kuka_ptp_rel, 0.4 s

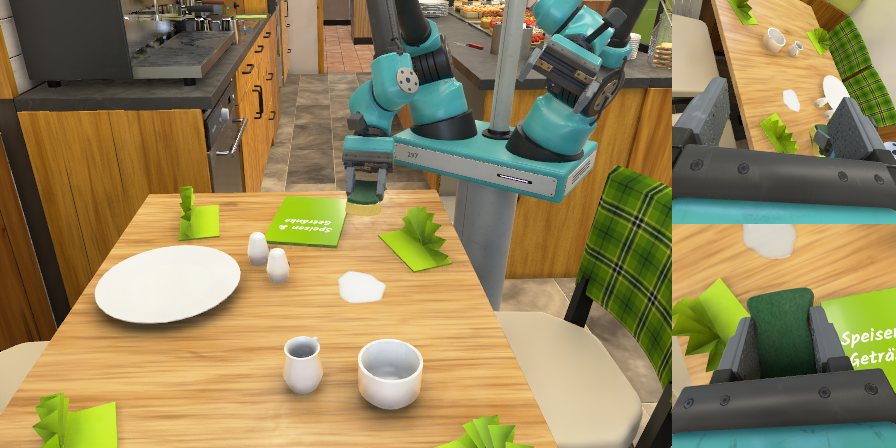R joints -23 45 112 39 -18 127, 622 -1 885, 62 32 -72, 46 -89 0, 46. L joints -14 4 147 32 -49 171, 463 269 1091, 95 8 -29, 20 -88 43, 94. Camera 1418 538 1305, -71 -54 -45, -61 80 -1

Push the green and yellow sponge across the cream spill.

R: PTP_REL {A1 4.06, A2 7.40, A3 -18.85, A4 32.75, A5 2.47, A6 -31.15}
R: GRIP(44.0)
